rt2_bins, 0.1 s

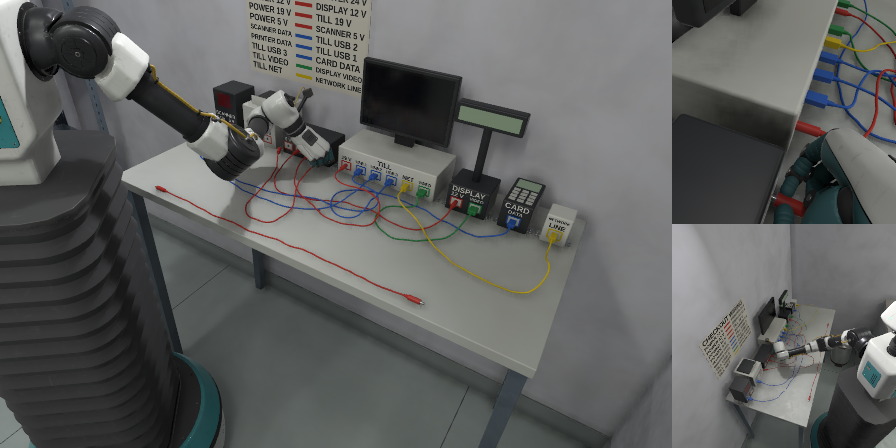R 368 -635 20, 42 -16 -89, -65 -74 -17, 0, tips 16 36 106, 19 56 108, 7 45 63, -10 43 56, -22 42 51. Base. Camera -871 -497 695, 80 -12 -59, -13 -99 3

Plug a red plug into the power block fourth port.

0 128 128 130 128 128 128 254 128 128 128 128 128 128 128 128 128 128 128 128 128 128 128 128 128 128
